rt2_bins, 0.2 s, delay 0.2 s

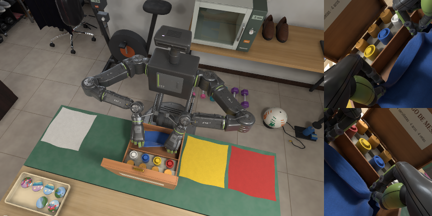R 469 -59 806, 24 1 -97, 89 40 23, 0, tips 16 42 123, 25 50 126, 7 49 123, -10 43 56, -22 42 51. L 443 103 805, 5 -1 -100, -95 30 -5, 0, tips 16 -35 123, 21 -48 125, 3 -45 125, -13 -47 122, -28 -49 110. Base. Camera 844 170 1864, -52 -15 -84, -29 96 1

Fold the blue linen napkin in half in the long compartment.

0 128 128 128 128 128 128 199 127 108 133 129 143 131 128 142 131 128 126 133 128 127 132 128 128 128 128 128 128 201 127 145 133 129 113 131 128 118 129 128 119 128 129 120 128 128 128 128
